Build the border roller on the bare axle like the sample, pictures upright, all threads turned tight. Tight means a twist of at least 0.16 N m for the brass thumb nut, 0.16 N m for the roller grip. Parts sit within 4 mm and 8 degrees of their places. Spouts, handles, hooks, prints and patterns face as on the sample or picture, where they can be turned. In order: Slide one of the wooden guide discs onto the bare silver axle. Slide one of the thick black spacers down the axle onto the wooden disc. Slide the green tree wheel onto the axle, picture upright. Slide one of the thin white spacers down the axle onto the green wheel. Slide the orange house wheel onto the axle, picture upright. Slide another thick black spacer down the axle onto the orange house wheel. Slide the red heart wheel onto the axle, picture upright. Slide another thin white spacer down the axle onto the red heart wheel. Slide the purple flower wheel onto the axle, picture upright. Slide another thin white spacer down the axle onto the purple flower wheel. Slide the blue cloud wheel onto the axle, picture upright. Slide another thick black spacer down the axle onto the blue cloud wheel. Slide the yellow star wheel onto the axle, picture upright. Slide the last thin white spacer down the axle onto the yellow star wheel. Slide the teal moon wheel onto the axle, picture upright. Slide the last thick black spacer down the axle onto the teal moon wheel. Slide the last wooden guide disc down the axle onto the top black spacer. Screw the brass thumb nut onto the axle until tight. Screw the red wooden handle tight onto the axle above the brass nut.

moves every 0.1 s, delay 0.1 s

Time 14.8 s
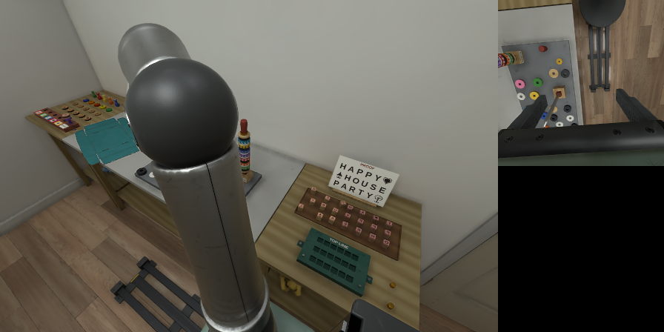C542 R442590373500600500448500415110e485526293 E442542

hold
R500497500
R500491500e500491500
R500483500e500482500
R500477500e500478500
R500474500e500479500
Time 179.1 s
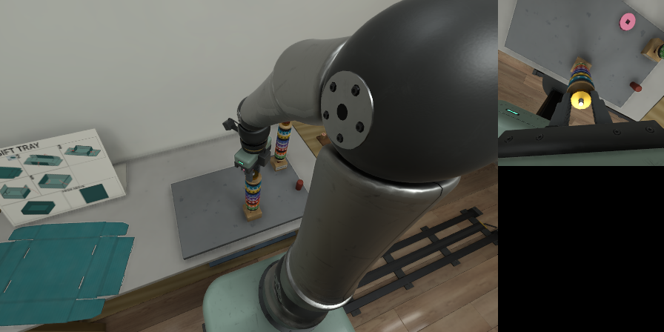C553 R503635342500600500573500568030e524520275 E481552

R501500500500525500511
R501500501500513500500
hold
hold
hold
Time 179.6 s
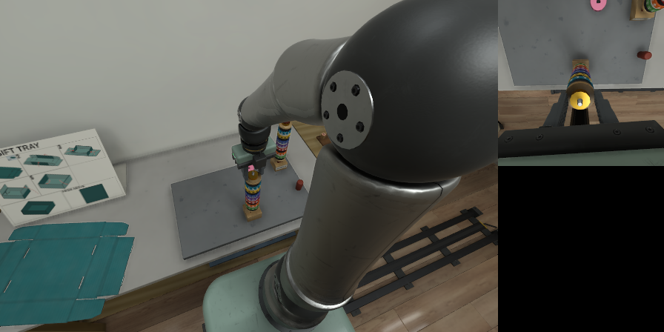C553 R503635342500600500591500541041e524520275 E481552

hold
R499500499500482500500
R499500499500463500500
R500500500500453500500
R501500500500449500500
R500500500500448500500
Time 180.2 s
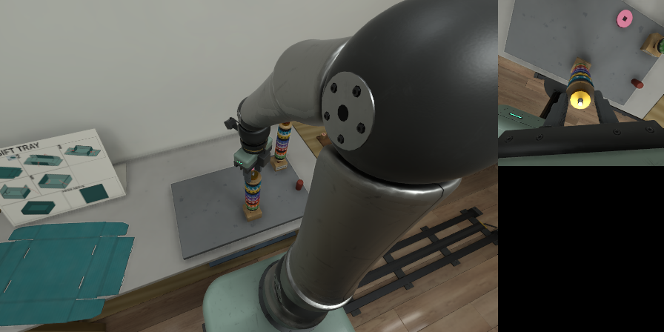C553 R503635342500600500546500589041e524520274 E481552

R500500500500447500500
R500500500500447500500
R500500500500447500500
R500500500500447500500
R500500500500447500500
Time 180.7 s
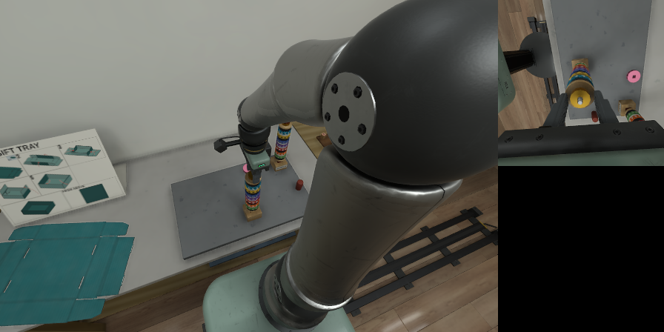C553 R503635342500600500448500586041e524520274 E481552

R500500500500447500500
R500500500499447500500
R500501500499447500500
R500501500500447500500
R500500500500447500500
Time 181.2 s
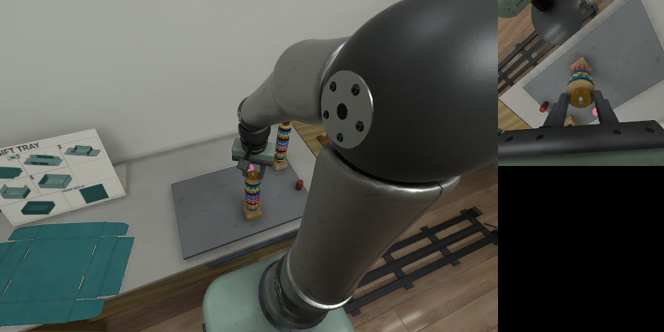C553 R503635342500600499401500510041e524520275 E481552

R500499500500447500500
R500500500500447500500
R500500500500447500500
R500500500500447500500
R500500500500447500500
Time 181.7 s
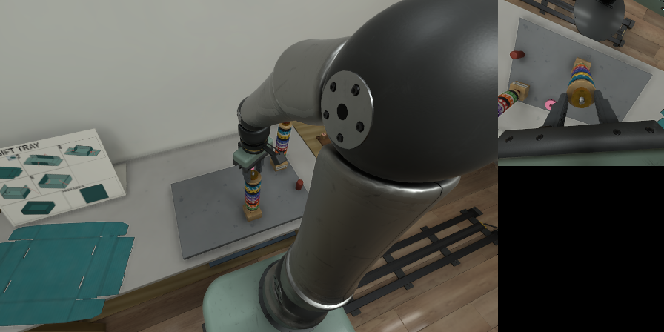C553 R503635342500600500440500420041e524520275 E481552

R500500500500448500500
R500500500500448500500
R500500500500447500500
R500500500500447500500
R500500500500447500500
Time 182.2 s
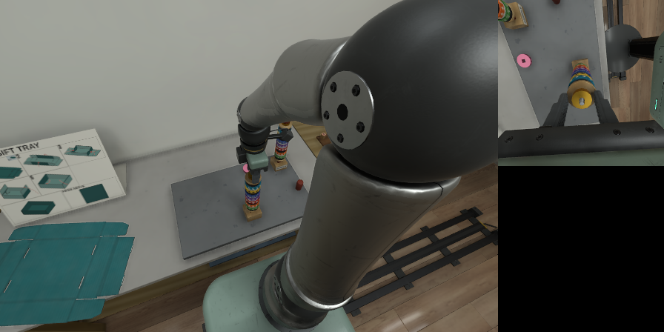C553 R503635342500600500536500407041e524520275 E481552

R500500500500447500500
R500500500500447500500
R500500500500449501500
R500500500500461501500
R500500500500475500500
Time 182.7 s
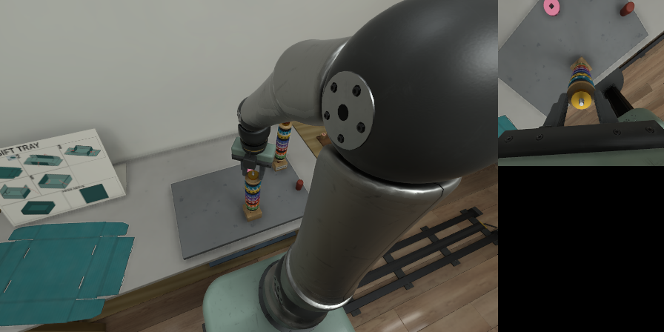C553 R503635342500600500598500478041e524520275 E481552

R500500500500488500500
hold
R500500500500500500500
R500500500500500500477
hold
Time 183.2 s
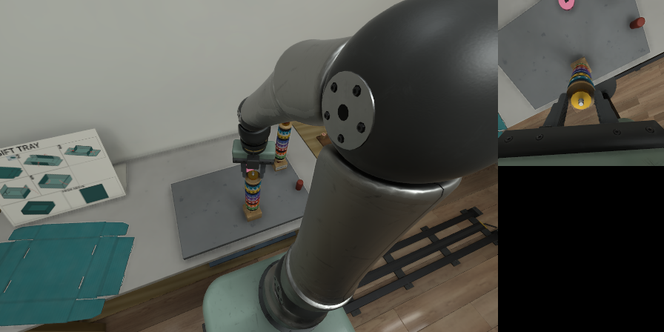C553 R503635342500600500600500494041e524520275 E481552

hold
hold
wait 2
R500500500500518500500
R500500500500537500500
R500500500500546500500
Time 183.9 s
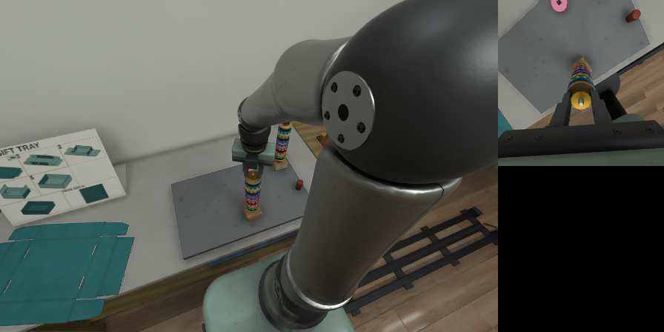C553 R503635342500600500597500475030e524520275 E481552

R500500500500551500500
R500500500500553500500
R500500500500553500500
R500500500500553500500
R500500500500553500500
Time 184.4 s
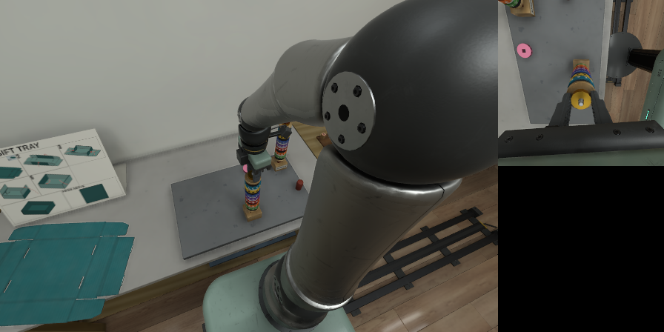C553 R503635342500600500533500405030e524520274 E481552

R499500501500553500500
R499500501500553500500
R500500500500553500500
R500500500500553500500
R500500500500553500500
